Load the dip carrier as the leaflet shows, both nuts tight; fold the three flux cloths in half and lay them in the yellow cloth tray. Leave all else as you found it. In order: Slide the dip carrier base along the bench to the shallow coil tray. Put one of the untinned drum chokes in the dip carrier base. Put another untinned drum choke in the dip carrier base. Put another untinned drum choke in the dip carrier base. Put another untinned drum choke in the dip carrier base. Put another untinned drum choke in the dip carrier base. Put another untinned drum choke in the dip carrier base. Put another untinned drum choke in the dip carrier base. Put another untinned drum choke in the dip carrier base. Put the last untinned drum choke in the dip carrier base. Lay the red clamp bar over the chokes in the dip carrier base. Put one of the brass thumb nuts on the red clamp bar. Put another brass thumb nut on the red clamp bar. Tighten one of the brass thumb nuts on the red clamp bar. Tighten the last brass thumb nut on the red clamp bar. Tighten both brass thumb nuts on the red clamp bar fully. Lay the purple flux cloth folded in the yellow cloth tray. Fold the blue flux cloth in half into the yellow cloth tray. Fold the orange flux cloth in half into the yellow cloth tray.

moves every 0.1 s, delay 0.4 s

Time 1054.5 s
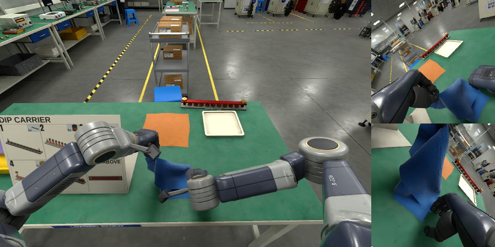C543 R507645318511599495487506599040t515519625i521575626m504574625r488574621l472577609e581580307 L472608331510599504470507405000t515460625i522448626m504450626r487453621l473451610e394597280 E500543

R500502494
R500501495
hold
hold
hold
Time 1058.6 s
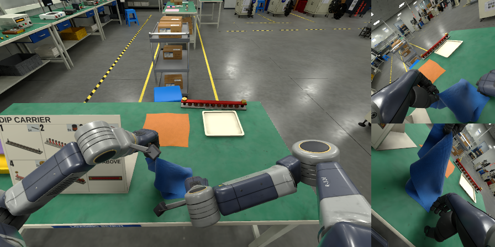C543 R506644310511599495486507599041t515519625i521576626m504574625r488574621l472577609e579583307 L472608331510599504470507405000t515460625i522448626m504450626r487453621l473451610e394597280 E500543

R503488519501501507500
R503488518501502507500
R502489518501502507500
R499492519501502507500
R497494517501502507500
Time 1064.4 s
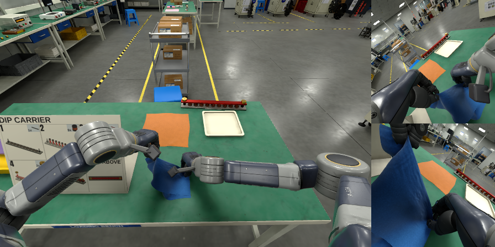C543 R499646338483599500478496598005t516537624i521557626m504556626r488559621l472557609e591586299 L472608331510599504470507405000t515460625i522448626m504450626r487453621l473451610e394597280 E500543

Rt500509497i499493498m501496498r500492500
Rt501516495i498490497m501494497
Rt502523492i498487495m501492496
Rt502524491i499486495
Rm501492496
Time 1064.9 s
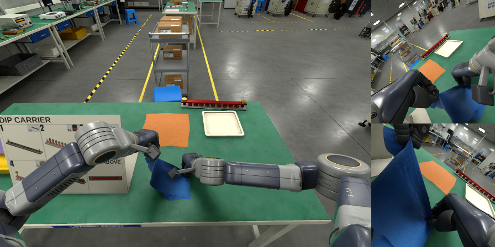C543 R499646337483599500479496598000t515537626i522553627m503550627r488553621l472549610e591587299 L472608331510599504470507405000t515460625i522448626m504450626r487453621l473451610e394597280 E500543

hold
Rt502524491
hold
hold
R502499498 L500498498
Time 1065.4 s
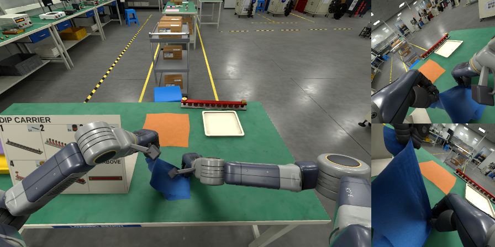C543 R499646337483599500479496598000t515537626i523552626m504550627r488547621l472549610e591587299 L472608331510599504470507405000t515460625i522448626m504450626r487453621l473451610e394597280 E500543

R504496496 L499498497
R507492495 L499497495e495497498
R509489495500501499500 L498496493500501500500
R510485494500502499500e507489500 L497496492
R510483492 L496496492
R510481492500501499500 L496495491
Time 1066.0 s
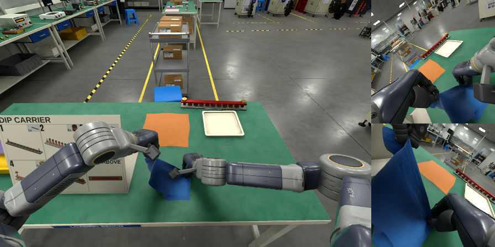C543 R500645336484599500478496598000t516537626i523552626m504550627r488546621l472549610e592586299 L472608330510599504470507405000t515460625i522448626m504450626r487453621l473451610e394597280 E500543

R510480491500501499500 L496495490
R509481491500502498500 L496496491
R507482489501502498500e502488502 L496496491
R505482488501502498500 L495497491
R504482488501503498500 L495497491
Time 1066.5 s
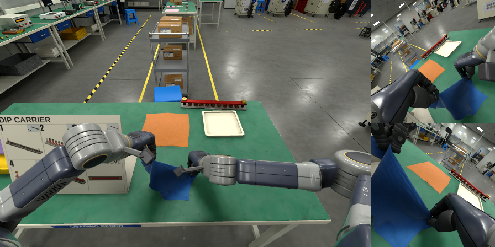C543 R505636332485599501481496598000t516537626i523552626m504550627r488546621l472549610e596581297 L470605326511599504469507405000t515460625i522448626m504450626r487453621l473451610e391595278 E500543

R503481488501503497500 L495496491
R504481488501502497500 L495496491
R504481488501502498500 L496497490
R503481487501503498500e494490507 L496497490
R502481487501503497500e491487510 L496497490
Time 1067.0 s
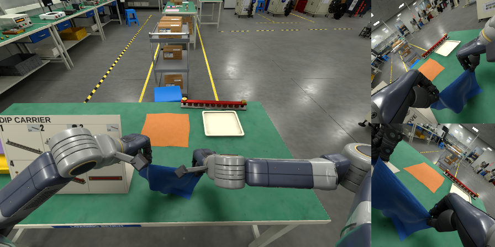C543 R509626327489599503486495599000t516537626i523552626m504550627r488546621l472549610e598576298 L467604322511599504469507405000t515460625i522448626m504450626r487453621l473451610e390596275 E500543

R501482487500503497500e490490510 L496497490
R501483487500503498500e490490509 L496498490
R501483486501502498500e488492508 L496498491
R500484488501502498500e488491509 L497497491
R500487490500502498500 L498498492
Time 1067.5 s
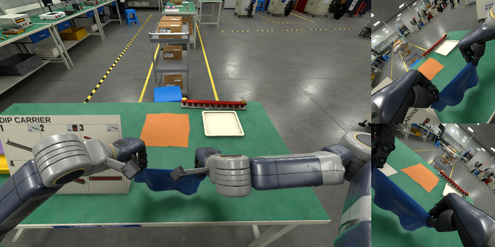C543 R510615320494600505490494599000t516537626i523552626m504550627r488546621l472549610e594571302 L465603317510599504469507405000t515460625i522448626m504450626r487453621l473451610e388596272 E500543

R500490493500502498500 L498499495
R500493495e496489504 L499498497
R501496496e500490501 L500499497
hold
R501500499
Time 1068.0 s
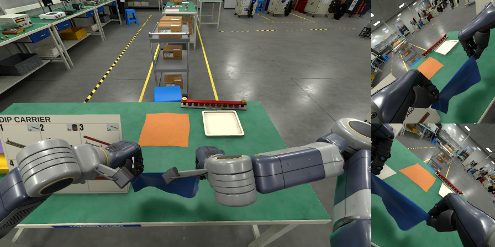C543 R511607314498600506495494600000t516537626i524552626m504550627r488546621l472549610e588565307 L463601313511599504469507405000t515460625i522448626m504450626r487453621l473451610e387596269 E500543

hold
hold
hold
hold
L500499499
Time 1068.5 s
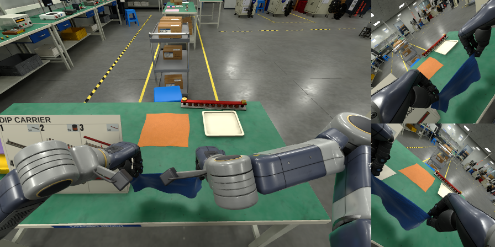C543 R510606313498600506495493600000t516537626i524552626m504550627r488546621l472549610e586563308 L463601312511599504469507405000t515460625i522448626m504450626r487453621l473451610e387596269 E500543

hold
hold
hold
hold
hold
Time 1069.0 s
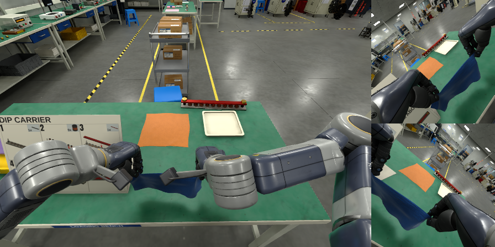C543 R510606313498600506495494600000t516537626i524552626m504550627r488546621l472549610e586563308 L463601312511599504469507405000t515460625i522448626m504450626r487453621l473451610e387596269 E500543

hold
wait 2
B500501500
B500504500
B500510500
B500516500
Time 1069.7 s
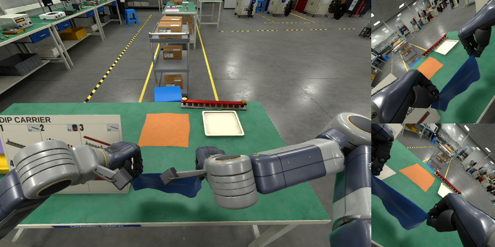C543 R510606313498600506495494600000t516537626i524552626m504550627r488546621l472549610e587563308 L463601312511599504469507405000t515460625i522448626m504450626r487453621l473451610e387596269 E500543

B499521500
B499525500
B499530500
B499536500
B499540500
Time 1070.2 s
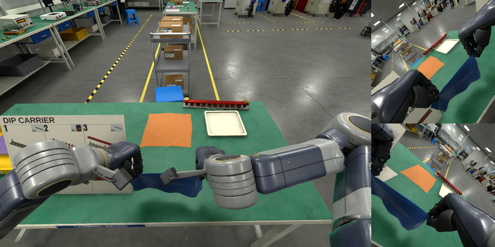C543 R510606313498600506495494600000t516537626i524552626m504550627r488546621l472549610e587563308 L463601312510599504469507405000t515460625i522448626m504450626r487453621l473451610e387596269 E500543

B499544500
B499548500
B499553500
B499556500
B499559500
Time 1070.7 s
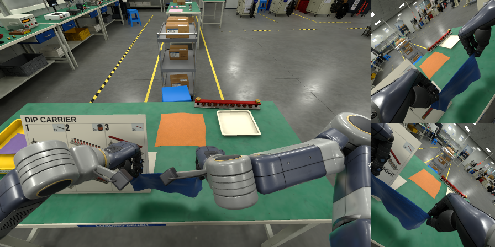C543 R510606313498600506495494600000t516537626i524552626m504550627r488546621l472549610e589563308 L463601312510599504469507405000t515460625i522448626m504450626r487453621l473451610e389596269 E500543

B499561500
B499564499
B499566499
B498568500
B498569501
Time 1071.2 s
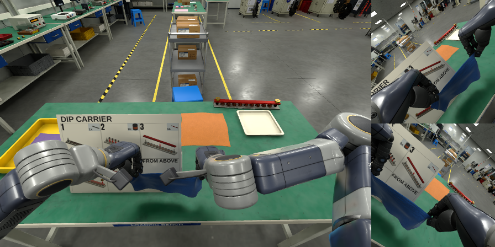C543 R510606313498600506495494600000t516537626i524552626m504550627r488546621l472549610e590563308 L463601312510599504469507405000t515460625i522448626m504450626r487453621l473451610e390596269 E500543

B499570500
B499571500
B498571500
B498570500
B499569499
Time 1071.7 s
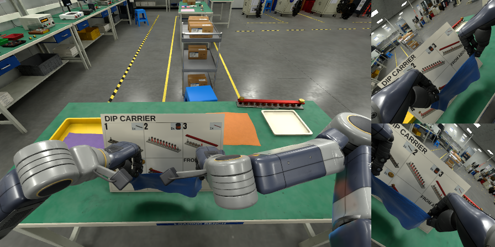C543 R510606313498600506495493600000t516537626i524552626m504550627r488546621l472549610e590563308 L463601312510599504469507405000t515460625i522448626m504450626r487453621l473451610e390596269 E500543

B499568500
B498567500
B498565500
B499563500
B499560500
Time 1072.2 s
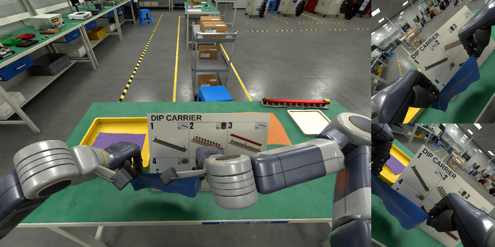C543 R510606314498600506495493600000t516537626i524552626m504550627r488546621l472549610e590563308 L463601312511599504469507405000t515460625i522448626m504450626r487453621l473451610e391596269 E500543

B499557500
B499553500
B499549500
B499546500
B499542500
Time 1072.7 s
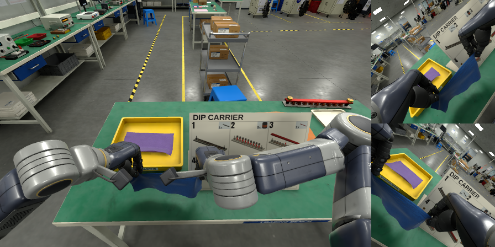C543 R511606313498600506495494600000t516537626i524552626m504550627r488546621l472549610e590563308 L463601312511599504469507405000t515460625i522448626m504450626r487453621l473451610e390596269 E500543

B499537500
B499532500
B500527499
B500522499
B499517500
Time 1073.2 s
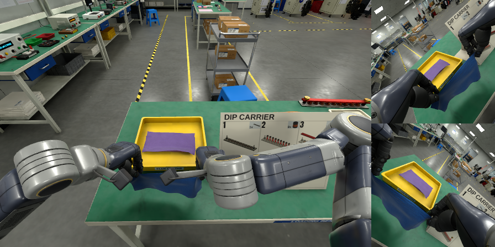C543 R511606313498600506495494600000t516537626i524552626m504550627r488546621l472549610e589563308 L463601312511599504469507405000t515460625i522448626m504450626r487453621l473451610e389596269 E500543

B499512501
B500506500
hold
hold
hold
